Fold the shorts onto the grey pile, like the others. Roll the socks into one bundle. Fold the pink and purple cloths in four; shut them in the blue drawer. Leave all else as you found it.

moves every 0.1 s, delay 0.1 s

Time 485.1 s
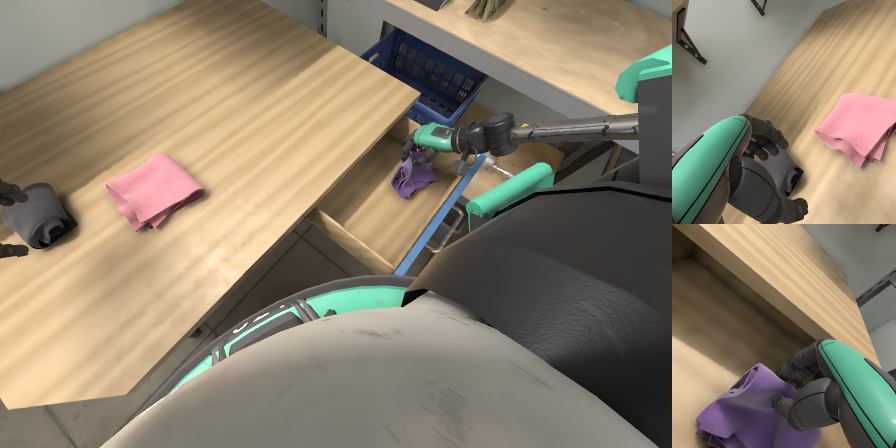C567 R557639354490599508423487562004t515540623i525559626m503560626r487553622l472553609e616534290 L395586281495599513536514408062t515491625i521414626m504414626r487414622l472412609e389527170 E470562

R495506504501500501500
R495507504502500501500
R495508504502500502500
R493509506
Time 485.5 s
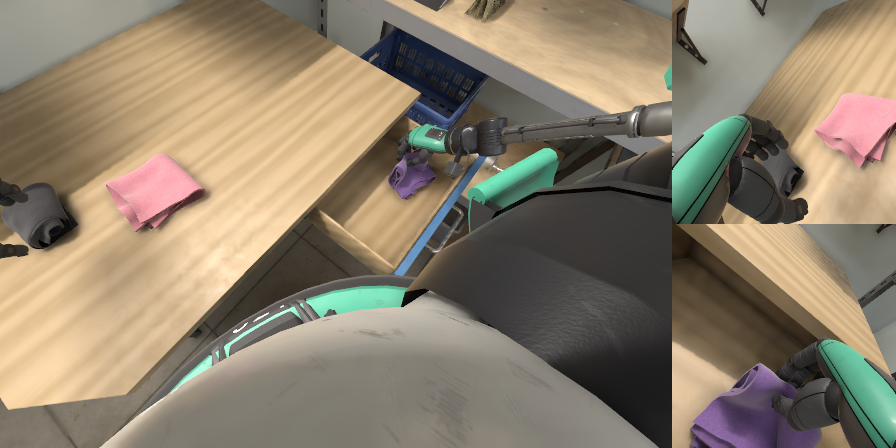C567 R555642356488599509422485561004t515540623i525559626m503560626r487553622l472553609e614535294 L395586281495599513536514408062t515491625i521414626m504414626r487414622l472412609e389527170 E470562

R493510507502501502500
R493511507502500502500
R494512506502500502500
R493512506502500502500
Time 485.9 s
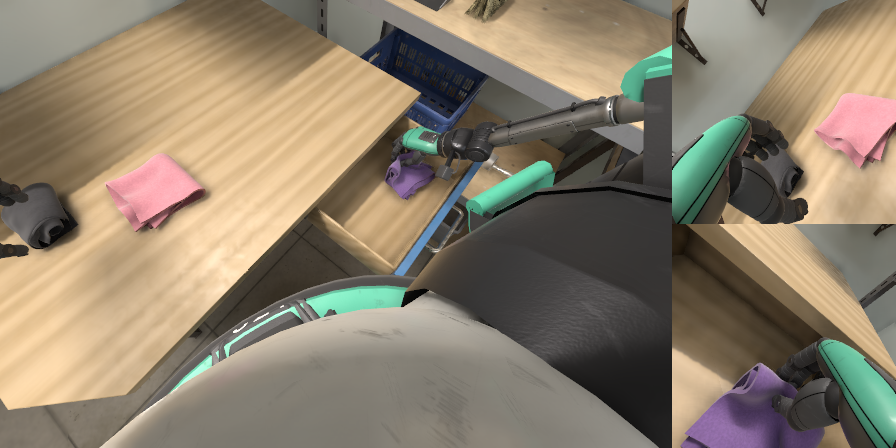C567 R552646359486598511423482561004t515540623i525559626m503560626r487553622l472553609e608534303 L395586281495599513536514408062t515491625i521414626m504414626r487414622l472412609e389527170 E470562

R494509504
R496506503e495505505
R498503502501500501500
hold
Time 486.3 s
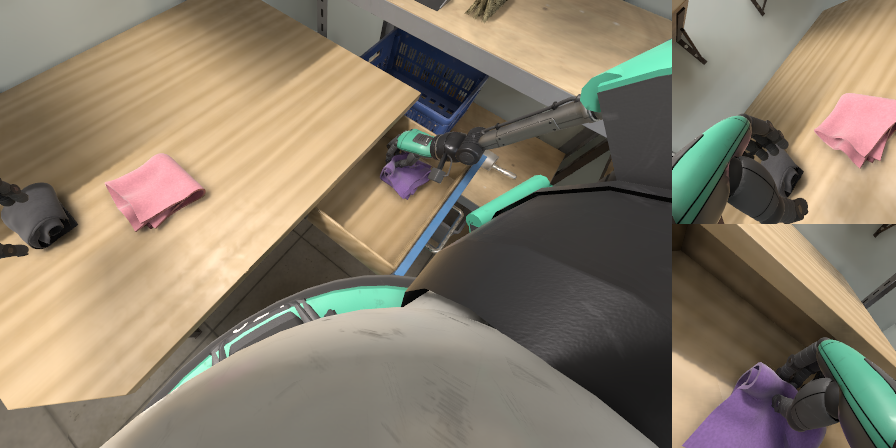C567 R550650360484598512423480561004t515540623i525559626m503560626r487554622l472553609e604536309 L395586281495599513536514408062t515491625i521414626m504414626r487414622l472412609e389527170 E470562

hold
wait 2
Rt503524489i495482493m501490496r500499499l500501500
R501499499t501510497i496490497m501494498r500502499l500504500
Rt500494501i497501499m501501499r500507499l501507500
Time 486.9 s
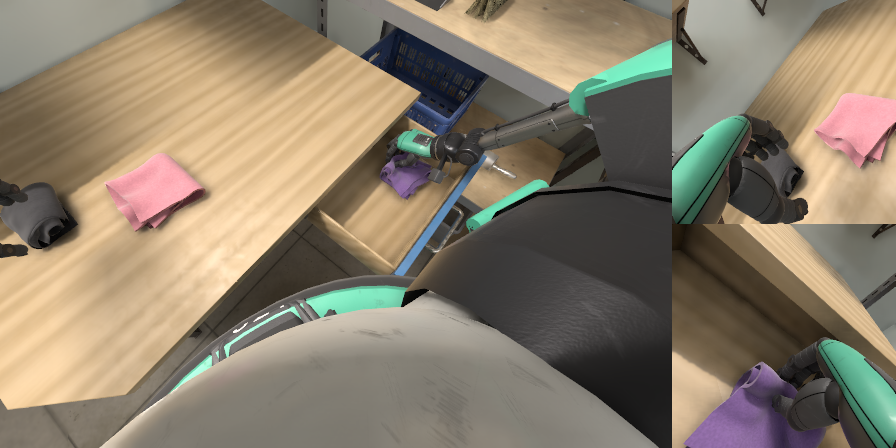C567 R550650360484598513423479561005t514540623i523560627m504561626r487554622l472554609e604536309 L395586281495599513536514408062t515491625i521414626m504414626r487414622l472412609e389527170 E470562

Rt501491501i498503499m500502499r500508499l500509500
R500499500t501491501i498503498r500508500l500508500
Rt501493501m500501499r500504500
Rr500501500
